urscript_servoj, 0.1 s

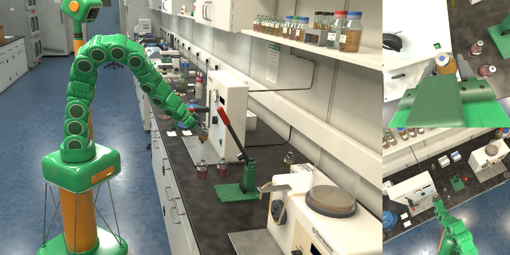R joints -44 5 11 35 30 -10 -42, 529 410 177, 61 45 -65, 60 -80 0, 54. Camera 1360 -994 810, -51 79 -35, 84 55 2
servoj([-0.7678, 0.0874, 0.1851, 0.6037, 0.5296, -0.1702, -0.7309])
rq_move(110)

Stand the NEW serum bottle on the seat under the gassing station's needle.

servoj([-0.8812, 0.0875, 0.1866, 0.6124, 0.6035, -0.1966, -0.7240])
rq_move(137)
